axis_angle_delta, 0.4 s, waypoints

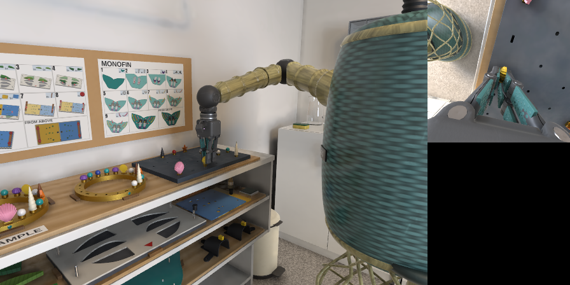R 551 -327 879, 0 1 -100, 85 -52 0, 9. Base. Camera 332 661 1162, 19 -96 -21, -98 -20 0

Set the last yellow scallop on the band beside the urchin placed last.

position: 4.3 3.9 4.0; rotation: -0.02 0.01 -1.00 15.1; gripper: 0.0
base: 0.0 0.0 0.0
